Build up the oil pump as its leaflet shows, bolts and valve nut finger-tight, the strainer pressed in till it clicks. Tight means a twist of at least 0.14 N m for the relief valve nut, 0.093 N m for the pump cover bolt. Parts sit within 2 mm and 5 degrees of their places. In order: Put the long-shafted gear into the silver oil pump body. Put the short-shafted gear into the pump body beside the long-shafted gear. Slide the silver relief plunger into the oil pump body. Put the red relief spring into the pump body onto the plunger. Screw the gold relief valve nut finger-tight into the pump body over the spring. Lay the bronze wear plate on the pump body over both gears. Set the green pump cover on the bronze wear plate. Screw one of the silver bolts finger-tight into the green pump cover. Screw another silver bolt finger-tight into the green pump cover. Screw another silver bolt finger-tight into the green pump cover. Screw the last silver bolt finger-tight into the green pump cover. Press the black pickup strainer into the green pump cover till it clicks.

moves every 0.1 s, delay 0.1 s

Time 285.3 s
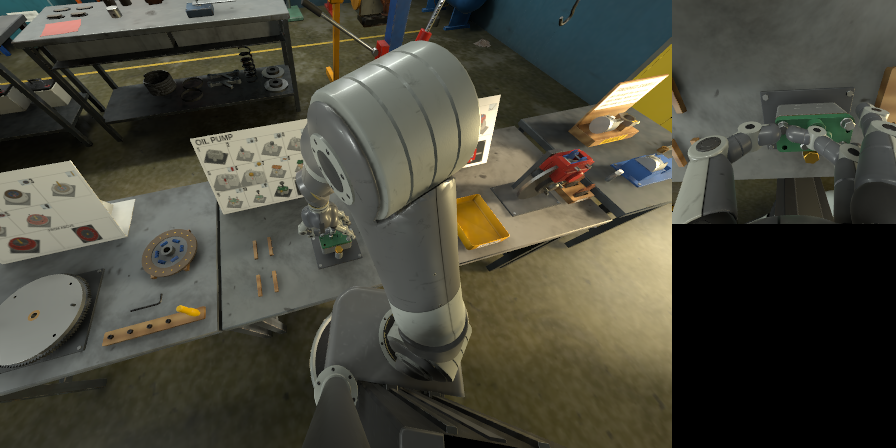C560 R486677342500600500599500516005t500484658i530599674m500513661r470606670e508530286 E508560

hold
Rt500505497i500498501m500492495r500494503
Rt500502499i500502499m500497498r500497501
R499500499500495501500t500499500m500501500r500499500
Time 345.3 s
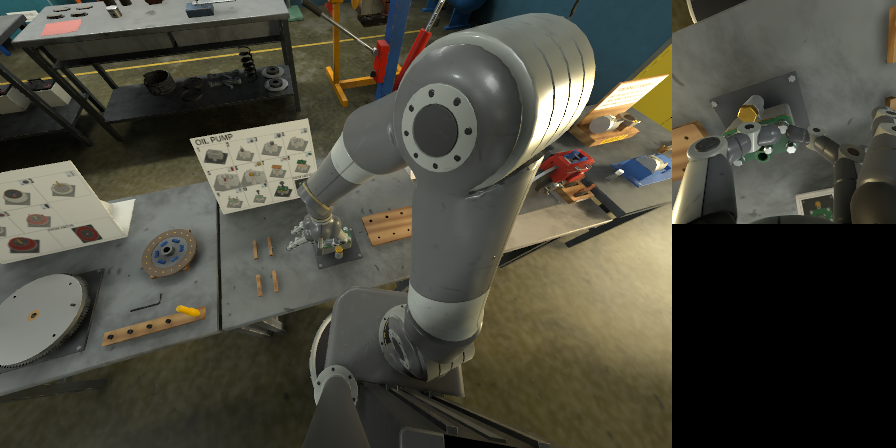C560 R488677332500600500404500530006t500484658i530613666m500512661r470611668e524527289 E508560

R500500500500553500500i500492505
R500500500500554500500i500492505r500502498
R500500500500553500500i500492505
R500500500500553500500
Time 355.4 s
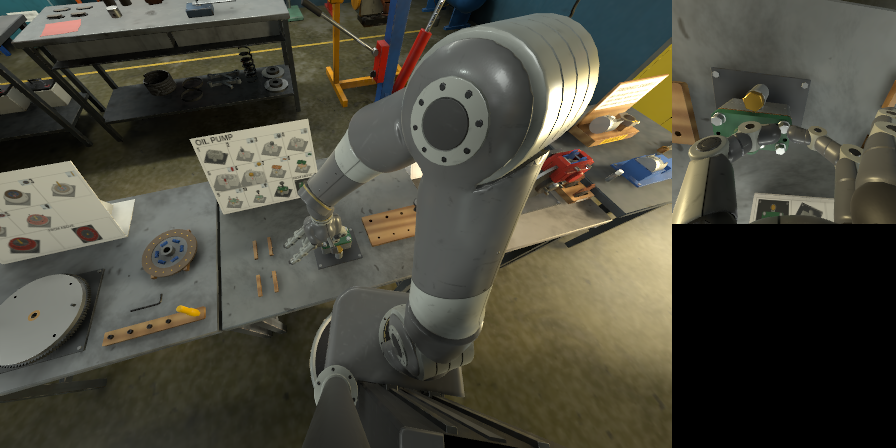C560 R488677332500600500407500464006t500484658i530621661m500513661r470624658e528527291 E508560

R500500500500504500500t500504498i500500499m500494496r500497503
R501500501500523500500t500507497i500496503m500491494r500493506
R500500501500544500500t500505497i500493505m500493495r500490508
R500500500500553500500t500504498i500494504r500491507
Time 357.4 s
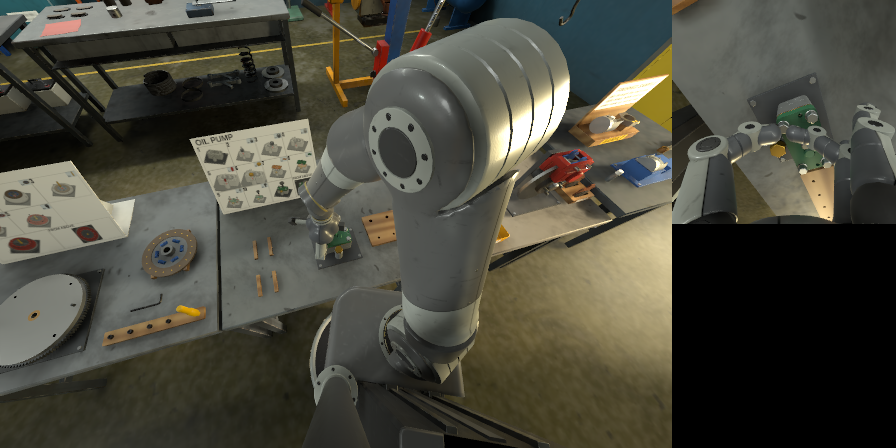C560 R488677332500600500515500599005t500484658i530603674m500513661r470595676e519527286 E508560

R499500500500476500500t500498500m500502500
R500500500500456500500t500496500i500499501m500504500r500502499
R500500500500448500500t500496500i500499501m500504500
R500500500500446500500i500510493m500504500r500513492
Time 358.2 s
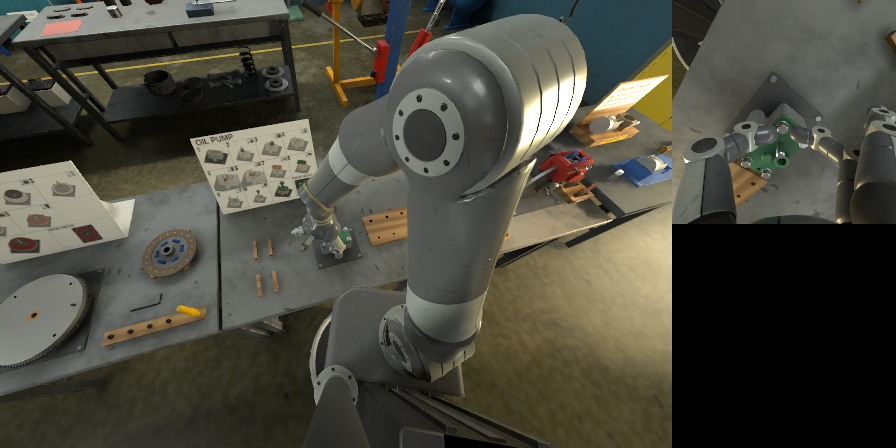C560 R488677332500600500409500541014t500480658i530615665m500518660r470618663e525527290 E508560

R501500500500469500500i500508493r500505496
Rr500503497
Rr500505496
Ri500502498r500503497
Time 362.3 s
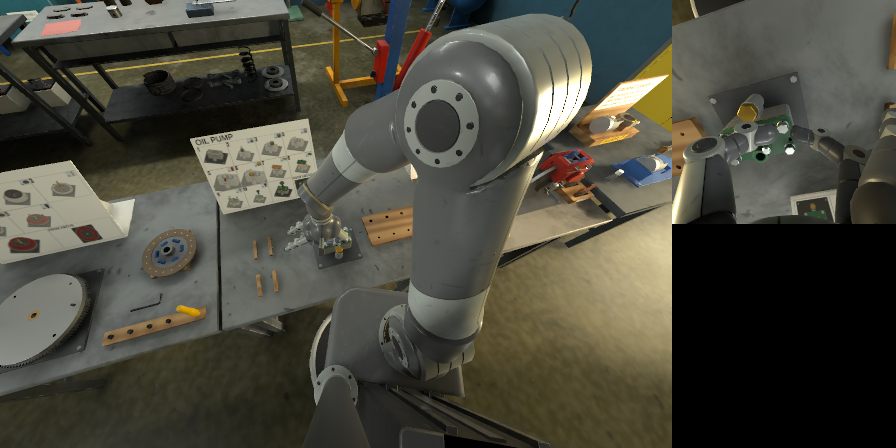C560 R488677332500600500400500504014t500480658i530624657m500518661r470624657e526527291 E508560

R500500499500477500500t500505500e500499499
R501500500500460500500m500494500
R500500500500471500500t500499500m500494500
R500500500m500494500
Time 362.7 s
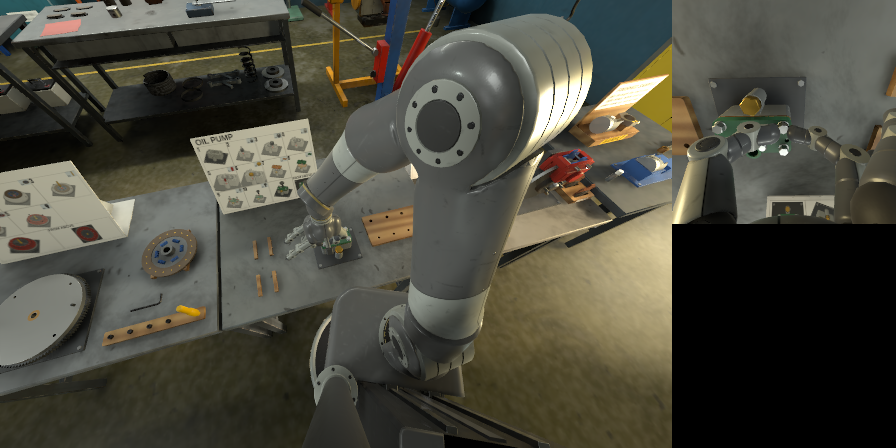C560 R488677332500600500406500466006t500484658i530624657m500513661r470625657e527527292 E508560

Rt500501499i500499501m500496498r500499501
R501500500500505500500t500504497i500495504m500494495r500495505
R501500501500524500500t500507496i500493506m500491493r500493506
R501500501500544500500t500506497i500492506r500493506
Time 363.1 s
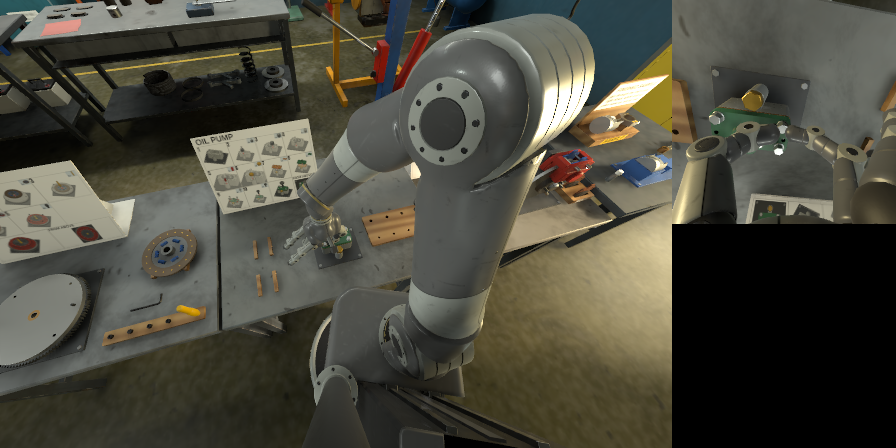C560 R488677332500600500404500471006t500483658i530622659m500512661r470623659e526527291 E508560

R500500500500553500500t500506497i500492506m500489494r500492506
R500500500500554500500i500492506r500492506
R501500500500554500500i500492505r500492506
R501500500501553500500i500492505r500492505
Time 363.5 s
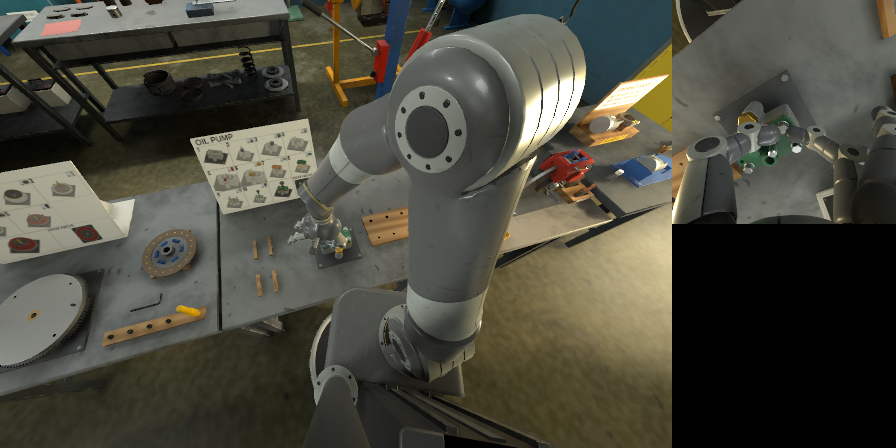C560 R488678332500600500413500549006t500483658i530613666m500512661r470613666e523527289 E508560

R500500500501553500500i500492505r500492505
R500500500500553500500i500492505r500492505
R500500500500553500500i500492504r500492504
R500500500500550500500i500492504r500494503
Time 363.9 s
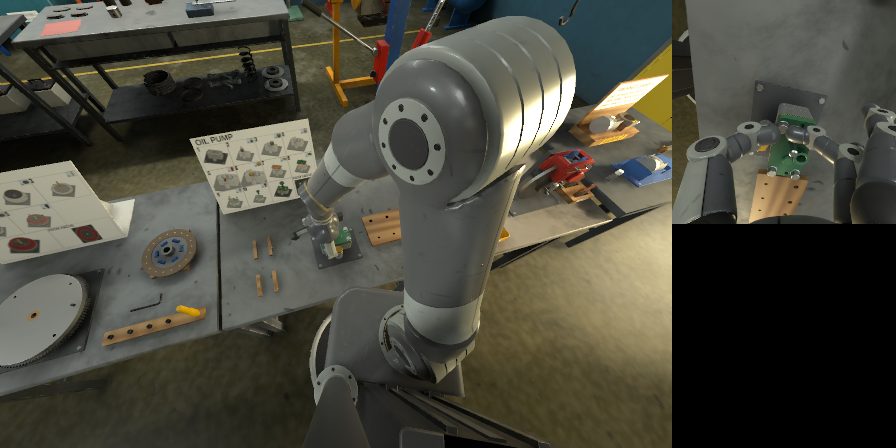C560 R488678332500600500477500597006t500483658i530603672m500512661r470604672e520527286 E508560

R500500500500530500500i500492504
R500500500500509500500i500495503r500496502
hold
Rt500504498m500492496r500496502
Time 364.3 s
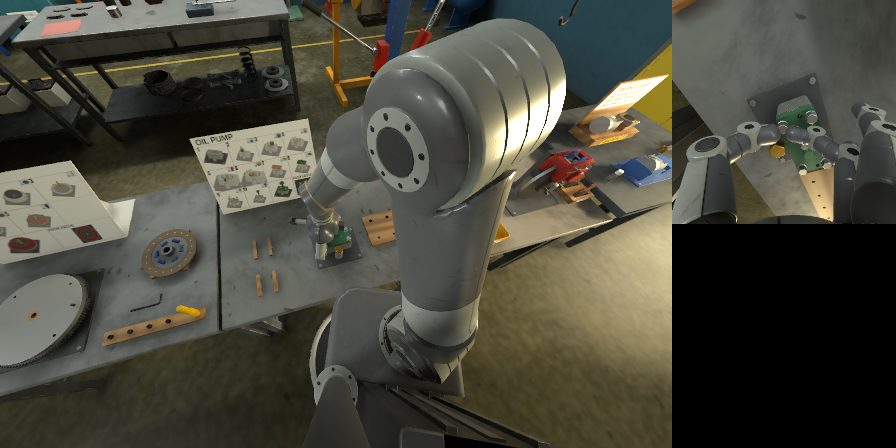C560 R488678332500600500515500599006t500483658i530595676m500512661r470598675e519527286 E508560

Rt500503499m500495497r500498501
Rt500501500m500498499r500501500
R499500500500496500500t500499500m500501500r500502499
R499500500500477500500t500498500m500502500
R500500500500456500500t500496500m500504500
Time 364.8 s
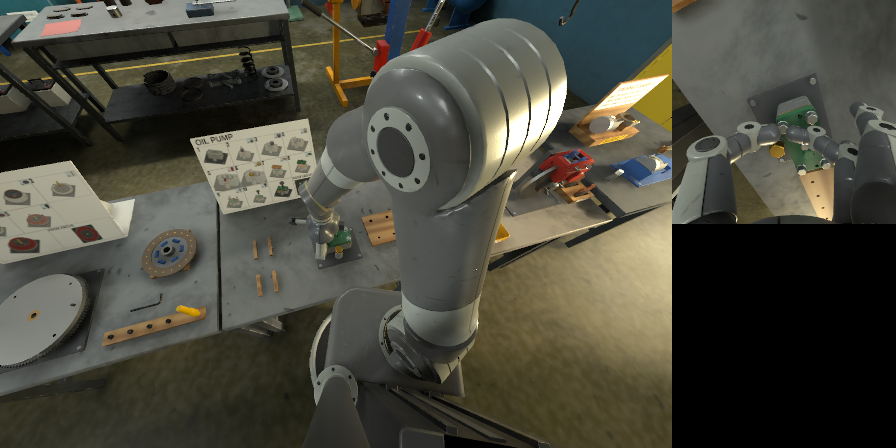C560 R488678332500600500507500600006t500483658i530595676m500513661r470597676e519527286 E508560

R500500500500447500500m500504500
R500500500500446500500t500498500i500512494m500504500r500510494
R500500499500447500500i500519490r500517490
R500500499500447500500i500523486m500501499r500518489
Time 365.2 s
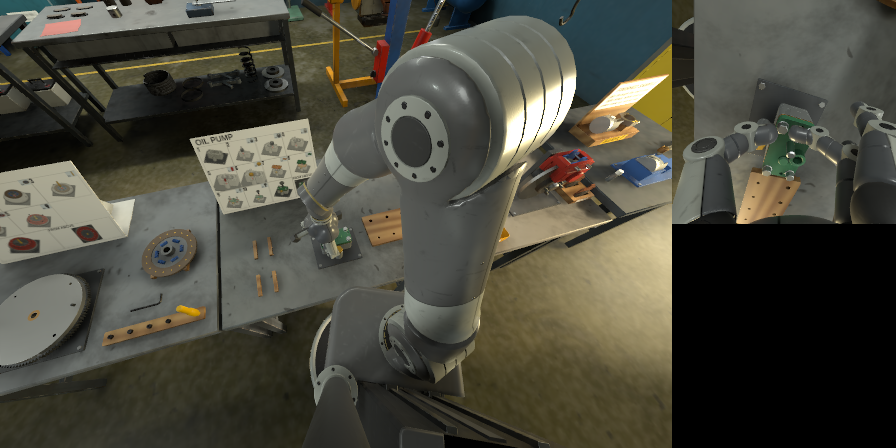C560 R488678332500600500433500574014t500480658i530600674m500517661r470602673e523527289 E508560

R500500500500446500500i500518487r500516489
R500500500500450500500i500511491r500511491
R501500500500470500500i500508493r500508493
Ri500505496
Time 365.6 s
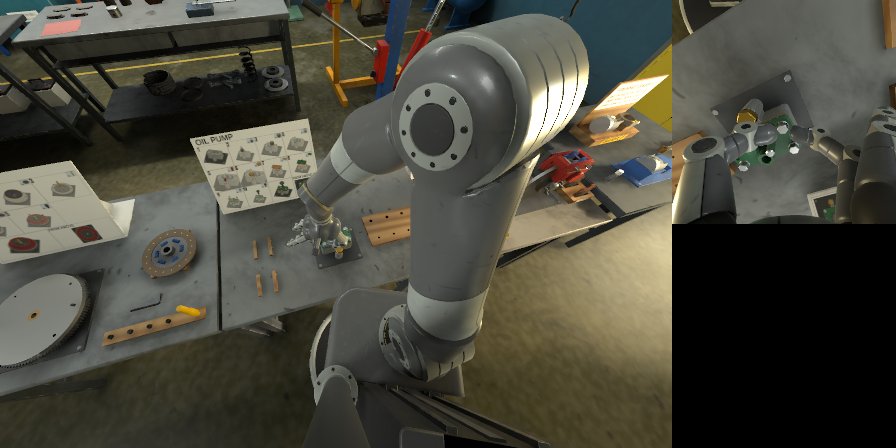C560 R488678332500600500400500507014t500480658i530619662m500517660r470621660e526527291 E508560

Ri500505496
hold
R500500500500496500500t500504500m500496500r500501499
R500500500500477500500t500505500m500495500
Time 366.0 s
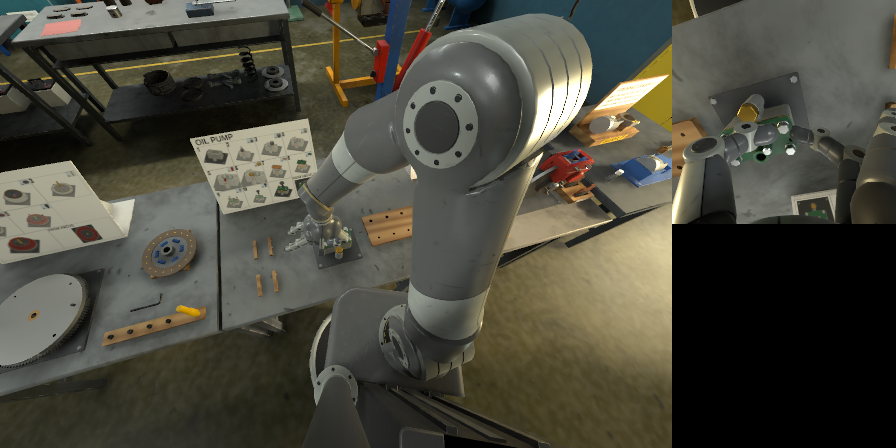C560 R488678332500600500400500503014t500480658i530623658m500517660r470624657e526527291 E508560

R500500500500461500500t500505500
R500500500500471500500t500504500m500495500
Rt500499500m500495500
Rt500500499i500501499m500497498r500499501
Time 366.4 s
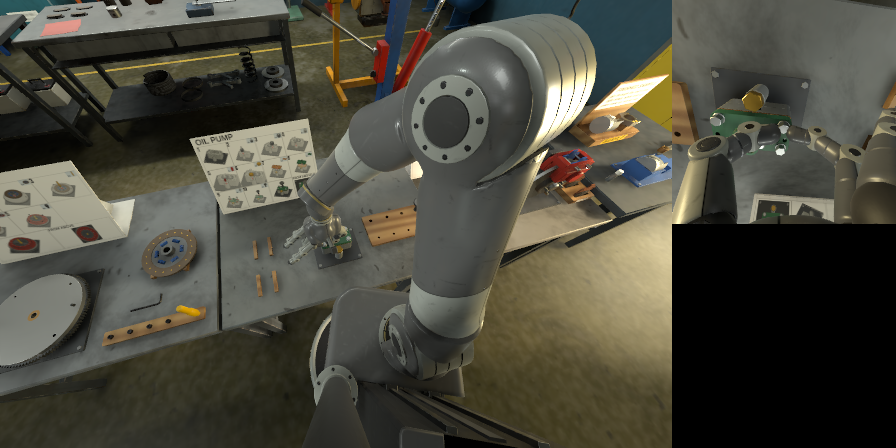C560 R488678332500600500407500463006t500484658i530623659m500513661r470625657e528527292 E508560

R500500500500505500500t500502498i500499501m500494496r500495504
R501500500500524500500t500505496i500495504m500492494r500493506
R501500500500544500500t500506497i500491507r500492506
R500499500500553500500i500491507m500490494r500492506
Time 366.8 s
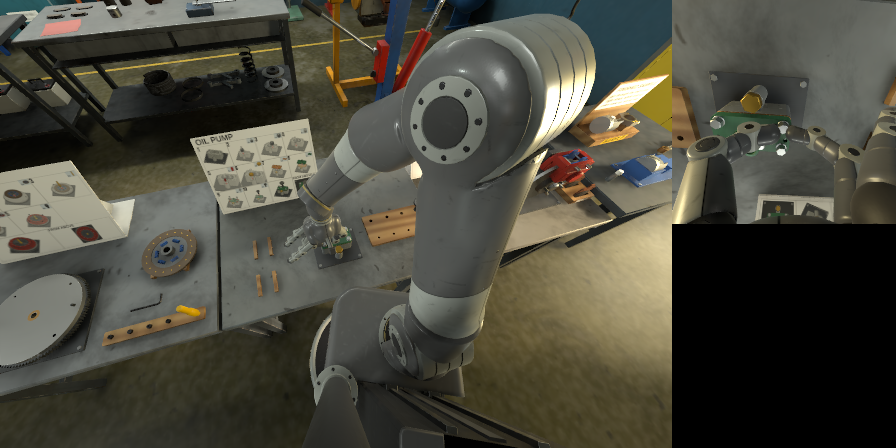C560 R488678332500600500401500488006t500483658i530620661m500512660r470620661e526527291 E508560

R500499500500554500500t500506497i500492506r500492506e489499492
R500499500500553500500i500492505r500492505
R500499500500553500500i500492505r500492505
R500499500500553500500i500493504r500492505
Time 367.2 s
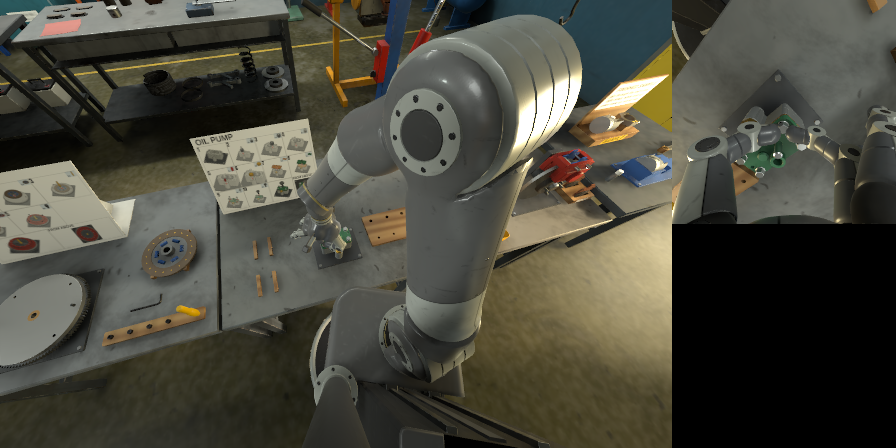C560 R488678332500600500424500566006t500484658i530609669m500512660r470610668e522527288 E508560

R500499500500553500500i500492504r500492505
R500500500501554500500i500493504r500492504
R500500500501550500500i500493503r500492504
R500499500500530500500i500494503r500493504
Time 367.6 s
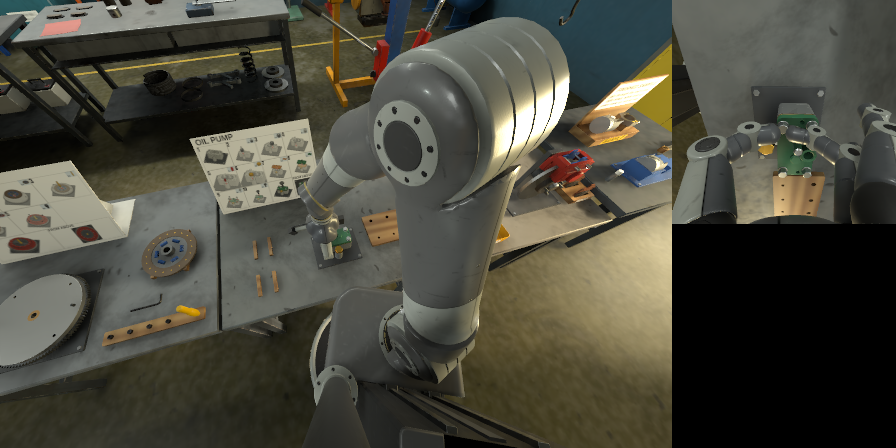C560 R488678332500600500497500600006t500484658i530601674m500512660r470601673e519527286 E508560

R499499500500509500500
hold
hold
Rt500505498i500499500m500492496r500499500
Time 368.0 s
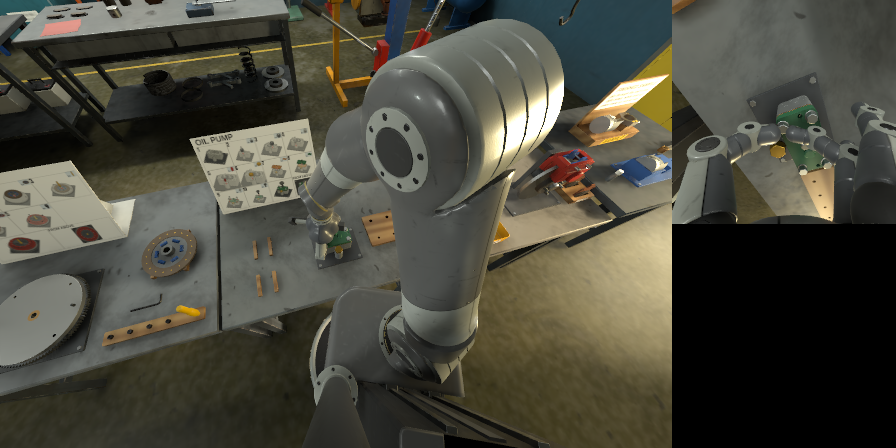C560 R488678332500600500515500599006t500484658i530596676m500512660r470595676e518527286 E508560

R499499500500495500500t500502499i500500499m500497499r500500499
R499499500500476500500t500499500i500501500m500501500r500501500
R499500500500455500500t500497500m500502500
R500500500500447500500t500496500m500504500r500501500
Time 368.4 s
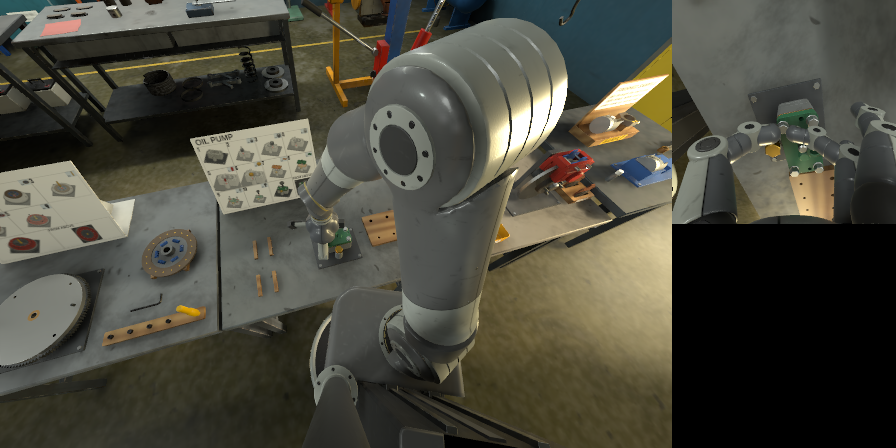C560 R488678332500600500479500598007t500483658i530597676m500513661r470597676e520527287 E508560

R500500500500446500500t500496500
R500500500500446500500t500498500i500513492m500503500r500513492
R500500500500446500500i500520487r500520488
R500500499500446500500i500520487r500523485
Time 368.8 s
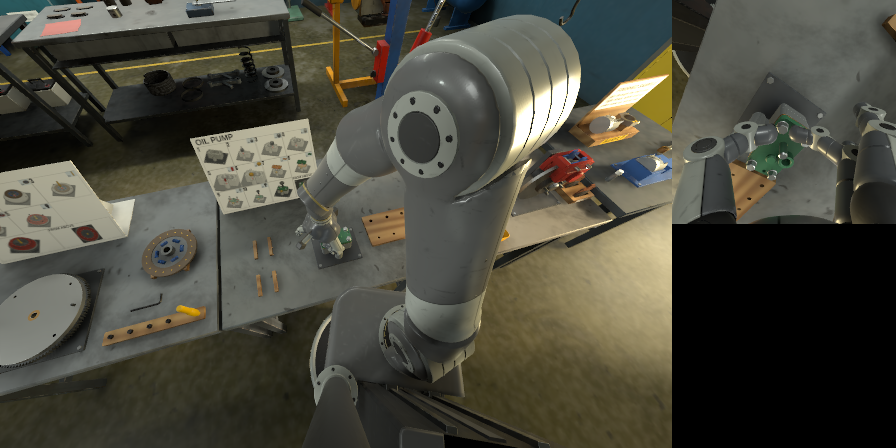C560 R488678332500600500413500550014t500480658i530606670m500517661r470606670e524527289 E508560

R501500499499450500500i500517488r500517488
R501500500499470500500r500510492
R500500501500491500500i500507495r500506495
Rt500501500
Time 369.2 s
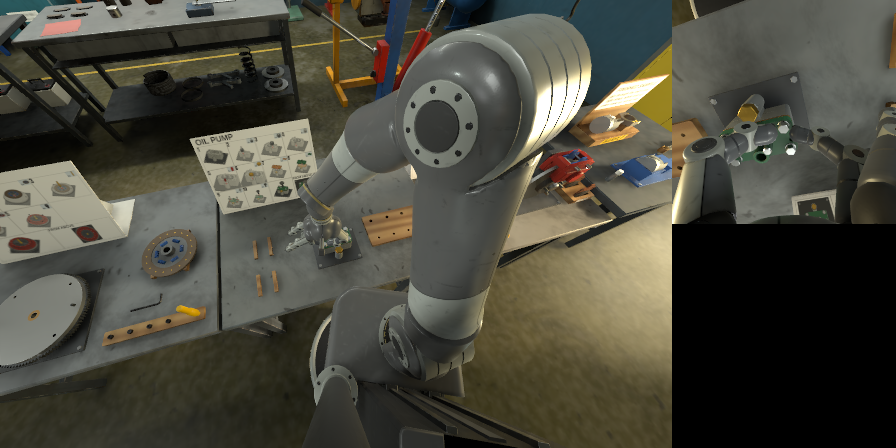C560 R488678332500600500400500503014t500480658i530623658m500517661r470623658e526527291 E508560

hold
R500500500500497500500t500505500m500495500
R500500499500477500500t500505500i500502498m500494500
R500500499500460500500t500505500i500502498
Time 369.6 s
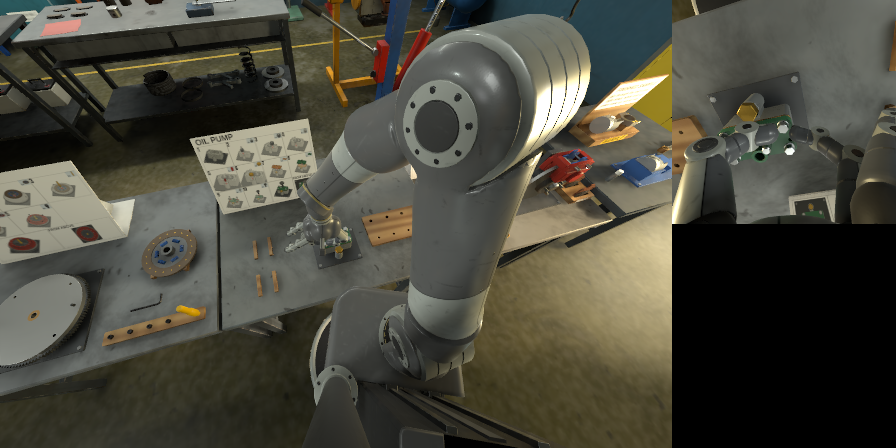C560 R488678332500600500401500488008t500482658i530623659m500514661r470624657e527527291 E508560

R501500500500471500500t500499499m500494499
Rt500501499m500497498e499500499
R500500500t500502498i500500499m500493496r500496503
R500500500500505500500t500505497i500496503m500490494r500493506
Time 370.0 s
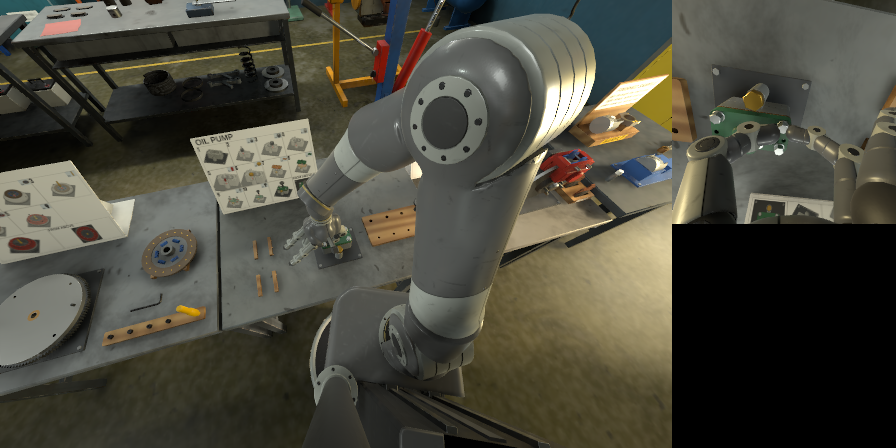C560 R488678332500600500407500463006t500483658i530621660m500512661r470624658e528527292 E508560

R501500500500524500500i500492506m500491495r500493506
R500500500500544500500t500504497i500493505m500492495r500492506
R500500500500553500500i500495503m500491495r500492506
R501500500500554500500t500505497i500499501m500491494r500492506
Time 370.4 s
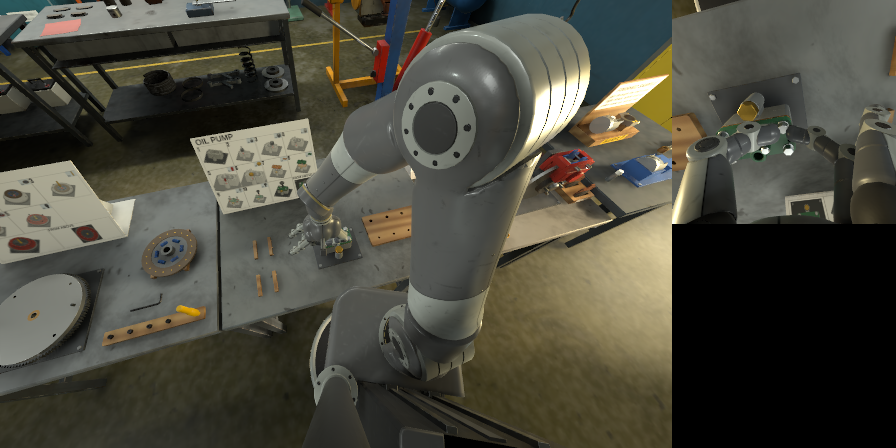C560 R488678332500600500404500529006t500483658i530606672m500512661r470613666e525527290 E508560

R501500500500554500500m500490494r500492505
R501500500500554500500i500503498r500492505
R501500500500553500500r500492505
R500500500500553500500t500506497r500492505
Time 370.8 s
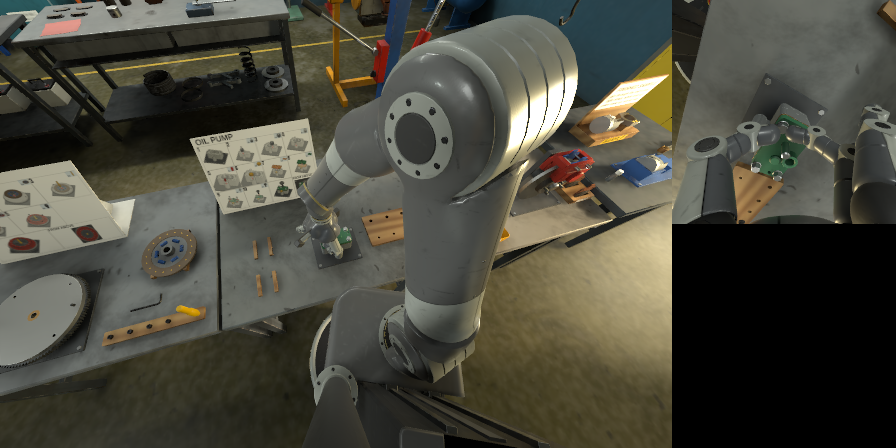C560 R488678332500600500448500586006t500483658i530607671m500512660r470605671e521527288 E508560

R500500500500553500500
R500500499501550500500
R500500500501530500500
R499499500500509500500
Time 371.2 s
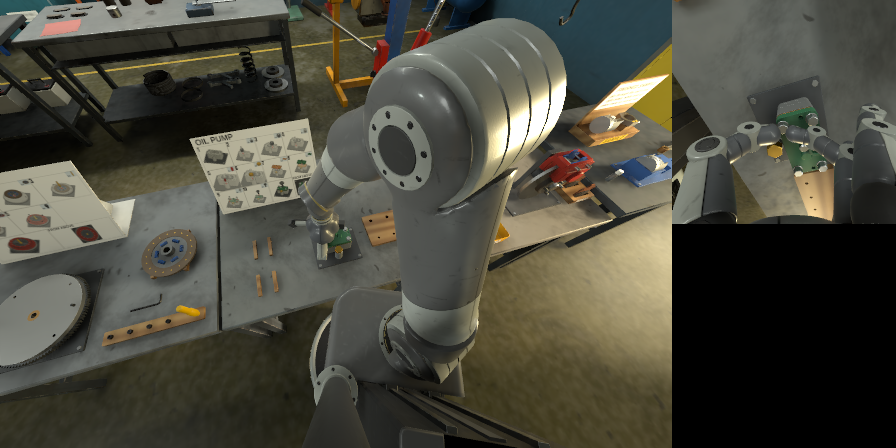C560 R488678332500600500514500599006t500483658i530606672m500512660r470599675e519527286 E508560

R499499500500501500500
hold
hold
Rt500504498i500502499m500492496
R499500500500495500500t500501499i500501500m500497499
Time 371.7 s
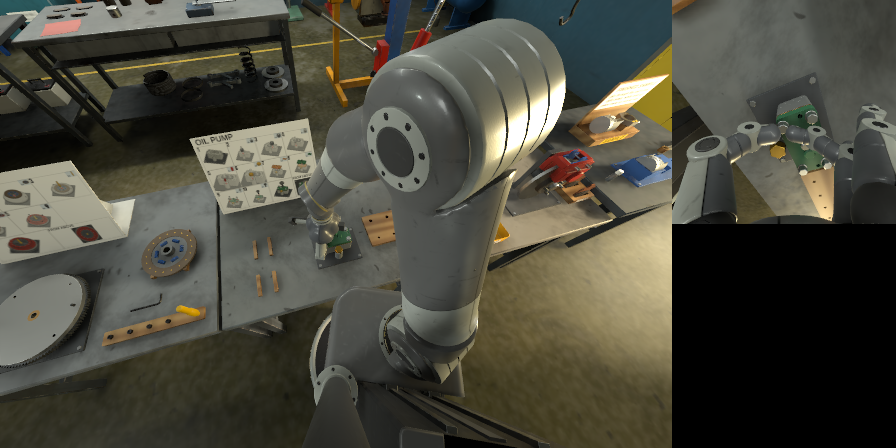C560 R488678332500600500515500599006t500484658i530606672m500512661r470599675e519527286 E508560

R499500500500475500500t500499500m500501500
R499500500500455500500t500498500m500502500
R500500500500447500500t500496500m500504500
R500500500500446500500t500496500m500504500
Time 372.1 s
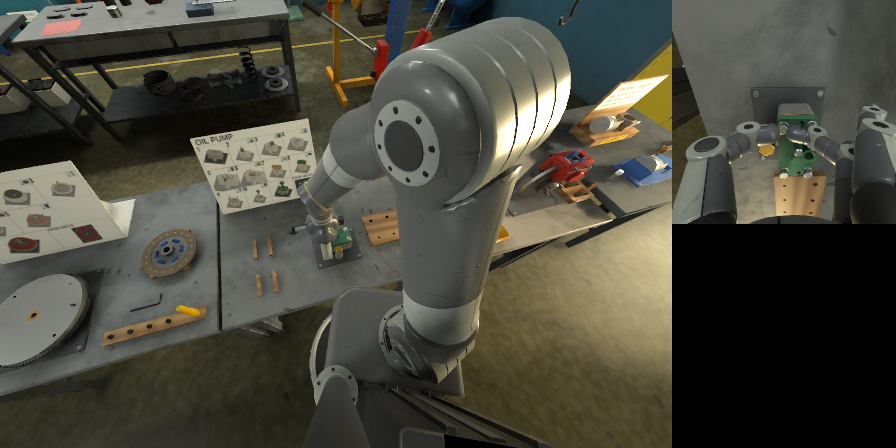C560 R488678332500600500459500591009t500482658i530606672m500514661r470599675e521527288 E508560

R500500500500446500500t500498500i500507496m500504500r500508495
R500500500500446500500i500508495r500514491
R500500499500447500500i500514490r500515490
R500500499500451500500i500514489r500515489e505500504
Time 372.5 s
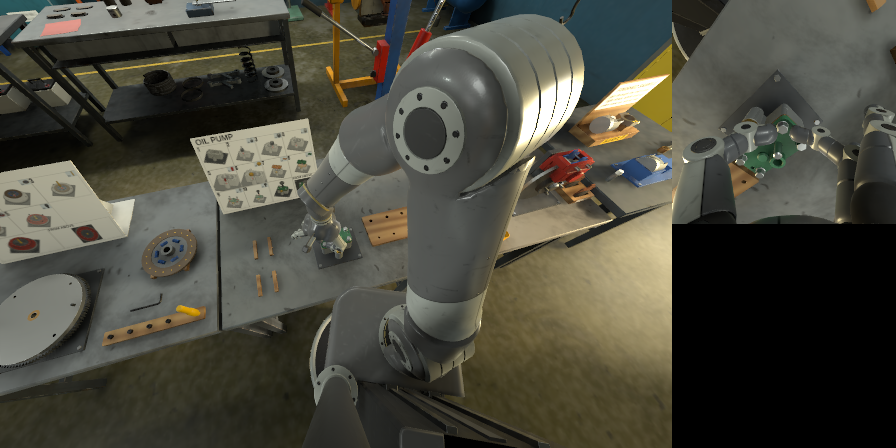C560 R488678332500600500405500531015t500480658i530613667m500518661r470610668e525527290 E508560

R500500500500470500500i500510492r500513490
R500500500500490500500i500507494m500500499r500510492
hold
hold
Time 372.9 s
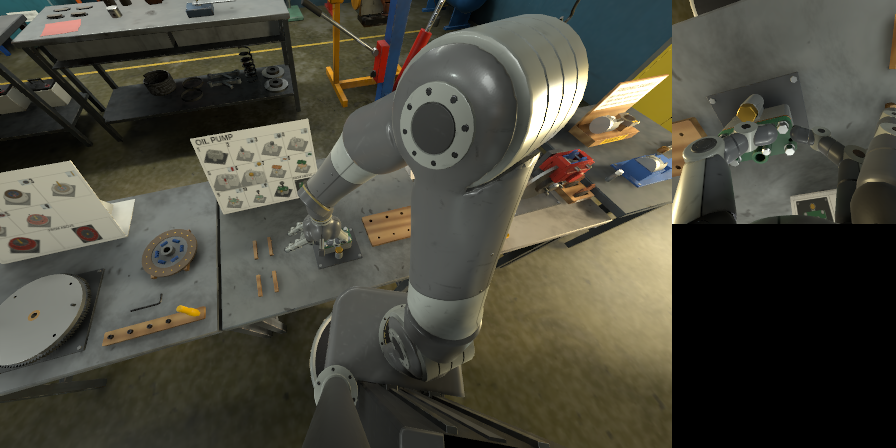C560 R488678332500600500400500503015t500480658i530624658m500518660r470623658e525527291 E508560

R500499500500478500500t500504500m500496500r500502499
R500499500500458500500t500505500m500495500
R501500500500470500500
Rt500504500m500495500
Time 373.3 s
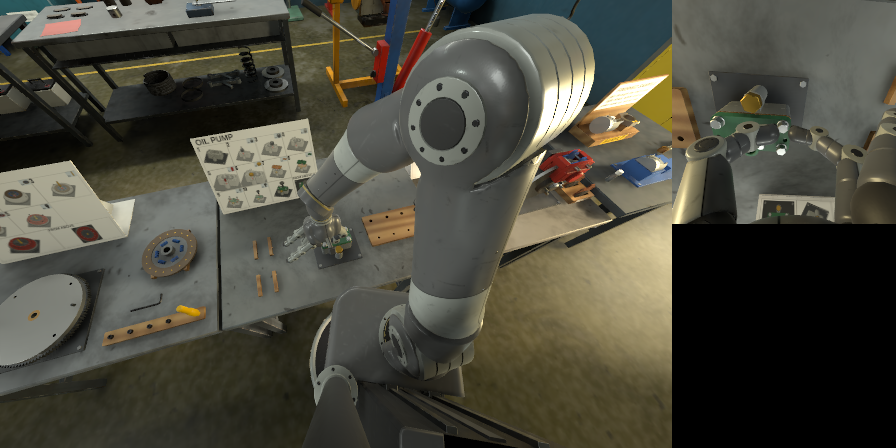C560 R488678332500600500407500464007t500483658i530624657m500514660r470624658e527527292 E508560

Rt500499500m500495500
R500500500500505500500t500501499m500497498r500501499
R500501500499524500500t500503497i500496503m500494496r500498502
R500501501499544500500t500505497i500492507m500492495r500493506
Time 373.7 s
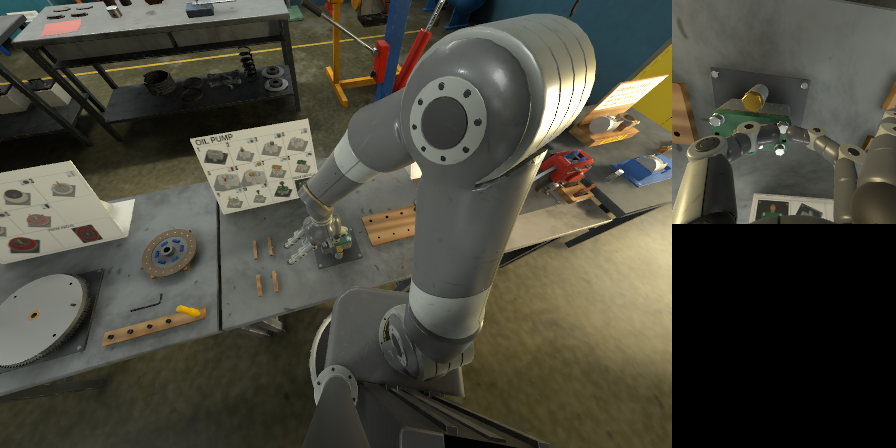C560 R488678332500600500402500479007t500483658i530624658m500513660r470622659e527527292 E508560

R500500501500552500500t500505497m500491495r500491508
R500500500501553500500i500492506r500490507
R500500500500553500500t500506497i500492506m500490495r500492506
R501500500500554500500i500492506r500492505
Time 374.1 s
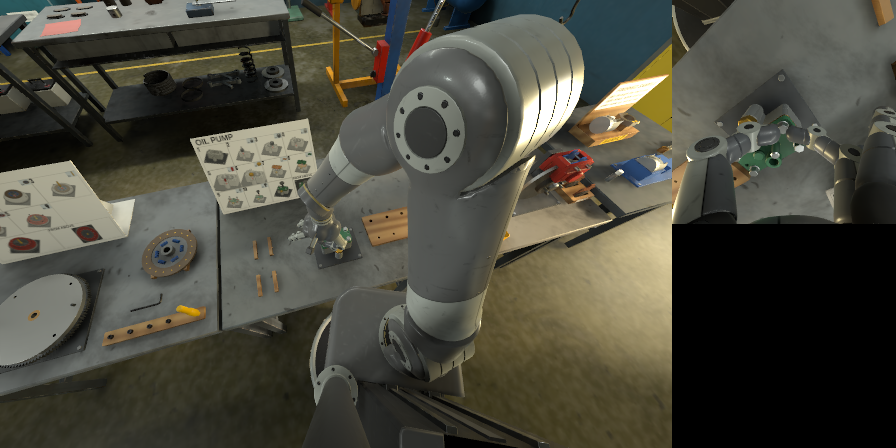C560 R488678332500600500418500557006t500483658i530613666m500512660r470611668e523527289 E508560

R501500500500554500500t500507497i500492505r500492505
R501500500500553500500r500496503
R500500500500553500500i500497502r500496502
R500500500500549500500i500496502
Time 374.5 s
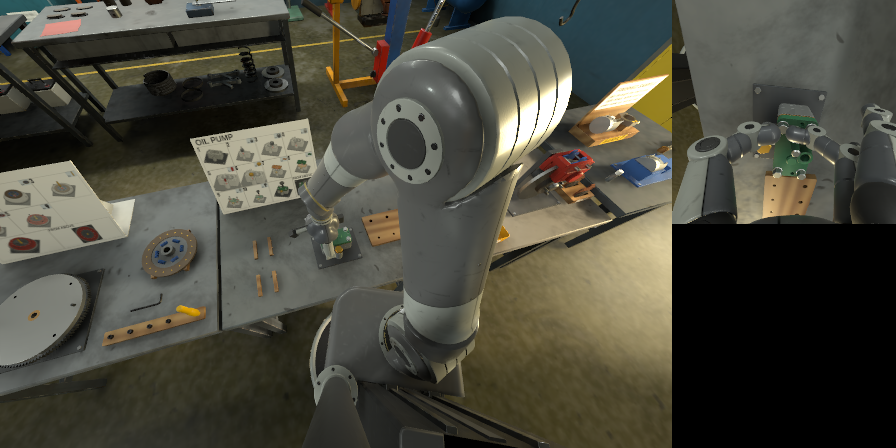C560 R488678332500600500488500599006t500484658i530606671m500512660r470607671e520527287 E508560

R500500500500530500500i500495503r500501499
Ri500497502
Ri500497501
Rt500504497m500493496
